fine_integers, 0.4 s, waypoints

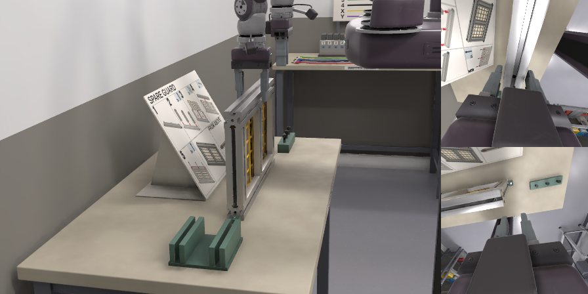R 339 -237 303, 0 1 -100, -1 -100 -1, 28. L 381 4 247, 0 0 -100, -100 1 0, 52. Base. Camera 99 1432 537, 24 -93 -28, -97 -24 -3
33924,-23718,30277,-31364,140,67,2826,38098,430,24672,-22127,22262,63,5184,0,0,0

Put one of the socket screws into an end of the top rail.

34497,-30463,22907,-31441,135,-13,2826,37972,1758,29361,-22125,22261,73,5184,9,0,2
